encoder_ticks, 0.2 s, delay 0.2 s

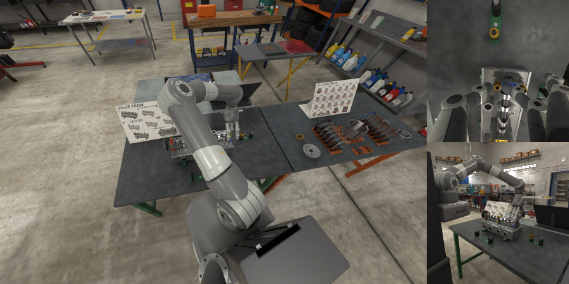R joints -16 61 -63 102 44 71 101, 547 -263 203, 0 0 -100, -97 23 0, 18, tips 0 -22 176, 30 101 174, 0 19 178, -30 97 175. Torso joints 901. Base. Head -26 55. Camera 5 125 959, 52 -25 -82, -44 -90 0
1868,2746,1330,3208,2550,2861,3201,18,0,-22,176,30,101,174,0,19,178,-30,97,175,901,0,0,2048,1749,2672

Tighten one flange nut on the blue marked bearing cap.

1932,2660,1445,3206,2465,2760,2741,19,0,-22,176,30,121,160,0,19,178,-30,124,158,901,0,0,2048,1750,2673
